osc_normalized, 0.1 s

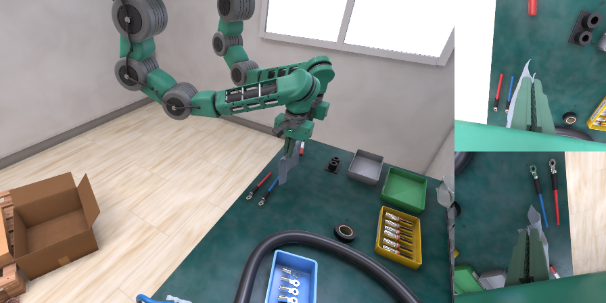R 437 -63 937, 0 1 -100, -100 -6 0, 3. L 427 106 937, 0 -1 -100, 100 6 0, 3. Base. Camera 677 -754 1439, -47 67 -57, 81 59 3

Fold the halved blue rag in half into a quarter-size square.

[0.002, 0.009, -0.050, 0.000, 0.000, 0.000, 0.91, -0.002, -0.009, -0.050, 0.000, 0.000, 0.000, 0.90, 0.000, 0.000, 0.000]
